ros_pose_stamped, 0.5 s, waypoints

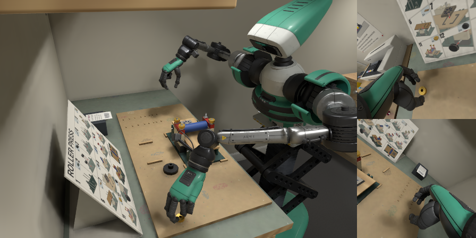R 457 -309 985, 0 0 -100, 100 -1 0, 32, tips 15 24 124, 24 71 125, 6 71 125, -10 41 66, -21 39 59. L 646 309 853, -1 0 -100, -87 -50 1, 38, tips 15 -20 125, 24 -73 126, 6 -73 125, -10 -40 66, -21 -39 59. Base. Camera 831 767 1415, -32 -82 -47, -93 36 1
right_pose: {position: {x: 0.4568, y: -0.3087, z: 0.9852}, orientation: {x: -0.709, y: -0.705, z: 0.002, w: 0.001}}
right_gripper: {position: 0.0324}
right_thumb: {thumb_x: 0.0147, thumb_y: 0.0235, thumb_z: 0.1240}
right_index: {index_x: 0.0243, index_y: 0.0709, index_z: 0.1247}
right_middle: {middle_x: 0.0062, middle_y: 0.0709, middle_z: 0.1250}
right_ring: {ring_x: -0.0100, ring_y: 0.0405, ring_z: 0.0657}
right_little: {little_x: -0.0214, little_y: 0.0391, little_z: 0.0595}
left_pose: {position: {x: 0.6458, y: 0.3090, z: 0.8534}, orientation: {x: 0.865, y: -0.501, z: -0.004, w: 0.002}}
left_gripper: {position: 0.0380}
left_thumb: {thumb_x: 0.0151, thumb_y: -0.0205, thumb_z: 0.1246}
left_index: {index_x: 0.0240, index_y: -0.0734, index_z: 0.1256}
left_middle: {middle_x: 0.0063, middle_y: -0.0735, middle_z: 0.1251}
left_ring: {ring_x: -0.0096, ring_y: -0.0402, ring_z: 0.0656}
left_little: {little_x: -0.0215, little_y: -0.0392, little_z: 0.0593}
base: {forward: 0.0000, left: 0.0000, turn_left: 0.000}

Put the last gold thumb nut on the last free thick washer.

right_pose: {position: {x: 0.4564, y: -0.3089, z: 0.9855}, orientation: {x: -0.709, y: -0.705, z: 0.002, w: 0.001}}
right_thumb: {thumb_x: 0.0147, thumb_y: 0.0231, thumb_z: 0.1241}
right_index: {index_x: 0.0242, index_y: 0.0708, index_z: 0.1247}
right_middle: {middle_x: 0.0055, middle_y: 0.0714, middle_z: 0.1248}
right_little: {little_x: -0.0211, little_y: 0.0391, little_z: 0.0596}
left_pose: {position: {x: 0.6455, y: 0.3077, z: 0.8376}, orientation: {x: 0.865, y: -0.501, z: -0.002, w: 0.000}}
left_thumb: {thumb_x: 0.0153, thumb_y: -0.0198, thumb_z: 0.1246}
left_ring: {ring_x: -0.0097, ring_y: -0.0403, ring_z: 0.0656}
left_little: {little_x: -0.0213, little_y: -0.0392, little_z: 0.0591}
base: {forward: -0.0002, left: 0.0000, turn_left: 0.000}
